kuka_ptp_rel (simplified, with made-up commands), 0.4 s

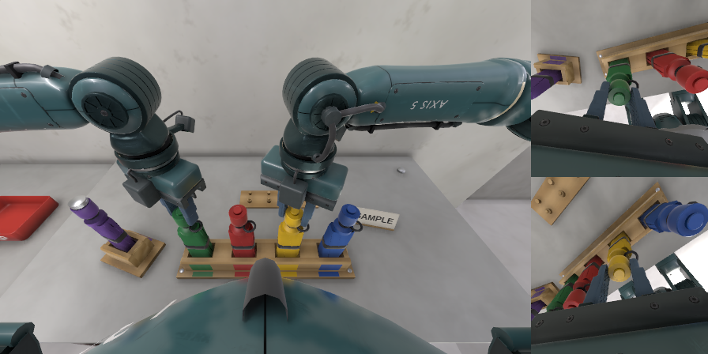R joints 102 27 -86 125 -76 91 -54, 307 -52 209, 0 0 -100, -46 -89 -1, 32. L joints 107 48 -91 133 106 -91 58, 309 148 209, 0 0 -100, -45 -89 0, 31. Torso joints 348. Base. Head 0 45. Camera 111 0 498, 71 0 -71, 0 -100 0

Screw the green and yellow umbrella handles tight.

R: PTP_REL {A1 3.72, A2 -0.03, A3 -3.50, A4 -0.07, A5 1.74, A6 -3.12, A7 38.99}
R: GRIP(25.7)
L: PTP_REL {A1 -3.54, A2 -0.14, A3 3.95, A4 0.00, A5 -0.92, A6 -2.50, A7 -38.79}
L: GRIP(25.9)
